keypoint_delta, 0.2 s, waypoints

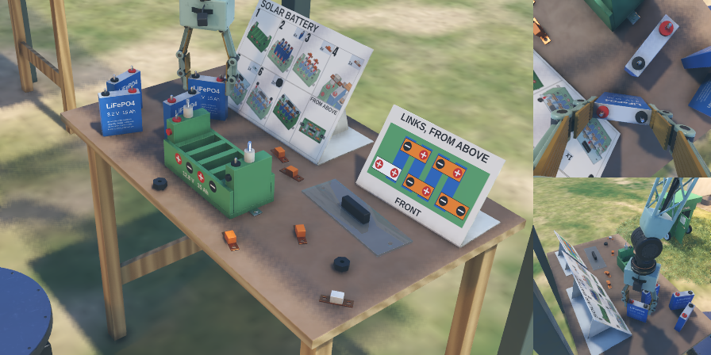R -123 889 1787, 0 100 0, -97 0 23, 99. Base. Camera 1787, 2 55 84, 100 -3 0

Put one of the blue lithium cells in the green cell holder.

R500497500491499502509499498 B500500500
